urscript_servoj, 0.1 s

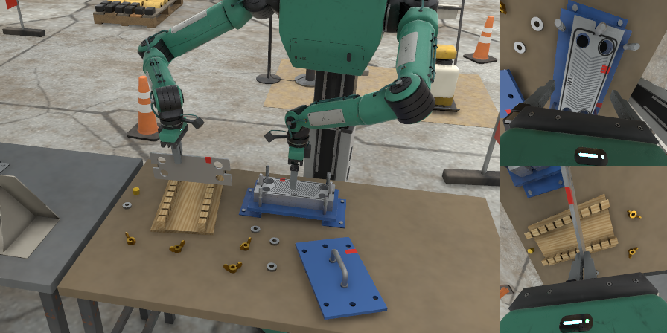R joints 30 59 -43 108 66 -92 -59, 487 -369 1067, -7 5 -100, 99 10 -7, 4. L joints 76 6 -123 111 61 -62 39, 327 -37 984, -2 -4 -100, -98 -22 2, 110. Torso joints 909. Base. Camera 1679 280 1879, -80 -28 -53, -34 94 1
servoj([0.5162, 1.0223, -0.7467, 1.8802, 1.1593, -1.5983, -1.0305]) # right
rq_move(245) # right
servoj([1.3247, 0.1089, -2.1549, 1.9437, 1.0708, -1.0860, 0.6751]) # left
rq_move(0) # left
set_torso([0.909])
set_base([0.000, 0.000, 0.0000])

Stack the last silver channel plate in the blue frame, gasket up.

servoj([0.5045, 0.9656, -0.6957, 1.8468, 1.3075, -1.6773, -0.7389]) # right
rq_move(255) # right
servoj([1.3193, 0.1856, -2.0483, 1.9581, 1.1163, -1.0332, 0.8160]) # left
set_torso([0.910])
set_base([0.000, 0.000, -0.0001])
